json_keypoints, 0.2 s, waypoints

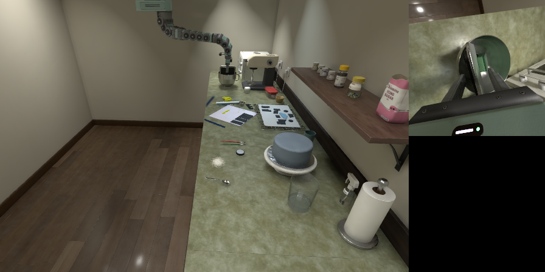R 759 -76 1112, 2 40 -92, 4 92 40, 60. Base. Camera 637 -2578 1727, -4 86 -50, 100 5 0
{"arm": {"points": [756.1, -123.5, 1222.0, 757.5, -112.2, 1096.1, 760.4, -39.2, 1127.9]}, "base": [0.0, 0.0, 0.000]}

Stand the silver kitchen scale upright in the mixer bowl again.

{"arm": {"points": [756.2, -123.5, 1222.0, 758.3, -93.9, 1104.0, 759.7, -57.5, 1119.9]}}
